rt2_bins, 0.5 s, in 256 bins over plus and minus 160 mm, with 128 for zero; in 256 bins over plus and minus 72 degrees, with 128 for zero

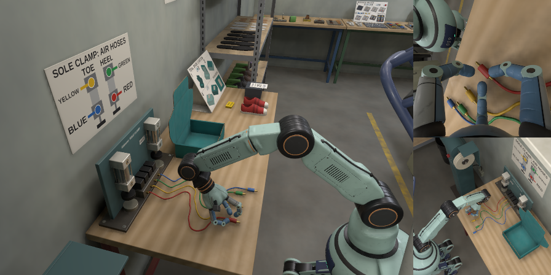R 412 94 22, -62 2 -78, 78 -5 -62, 27, tips 0 -22 132, 18 10 132, -18 10 132. Base. Camera 311 755 810, 24 -80 -55, -96 -29 1

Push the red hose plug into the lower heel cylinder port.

0 125 128 117 128 128 128 217 128 133 129 125 126 128 131 126 128 128 128 128
